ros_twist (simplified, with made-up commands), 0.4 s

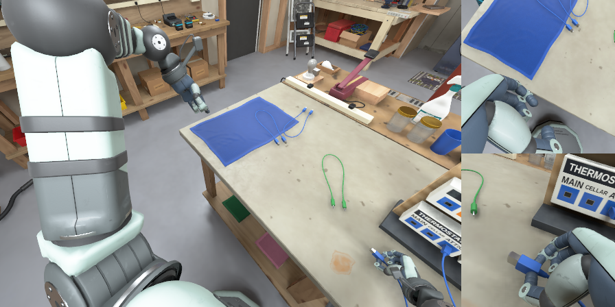R 483 -263 29, 23 52 -82, 91 -41 0, 4, tips 15 27 91, 15 48 92, 5 38 53, -8 35 47. L 461 329 351, -20 -80 -57, -58 -38 72, 19, tips 14 -17 90, 14 -62 91, 5 -36 63, -8 -34 56. Base. Head 32 49. Camera 120 41 681, 56 35 -75, 53 -85 0

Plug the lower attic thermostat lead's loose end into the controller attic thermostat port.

right_twist: {linear: {x: 0.000, y: 0.001, z: 0.019}, angular: {x: 0.00, y: 0.00, z: 0.00}}
right_gripper: {position: 0.000}
right_thumb: {thumb_x: 0.003, thumb_y: 0.013, thumb_z: -0.009}
right_index: {index_x: 0.003, index_y: -0.011, index_z: -0.008}
right_middle: {middle_x: 0.000, middle_y: 0.000, middle_z: 0.000}
right_ring: {ring_x: 0.000, ring_y: 0.002, ring_z: 0.000}
left_twist: {linear: {x: 0.000, y: 0.000, z: 0.000}, angular: {x: 0.00, y: 0.00, z: 0.00}}
left_gripper: {position: 0.019}
left_thumb: {thumb_x: 0.000, thumb_y: 0.000, thumb_z: 0.000}
left_index: {index_x: 0.000, index_y: 0.000, index_z: 0.000}
left_middle: {middle_x: 0.000, middle_y: 0.000, middle_z: 0.000}
left_ring: {ring_x: 0.000, ring_y: 0.000, ring_z: 0.000}
cmd_vel: {linear: {x: 0.000, y: 0.000}, angular: {z: 0.000}}
head: {pan: 0.00, tilt: 0.00}
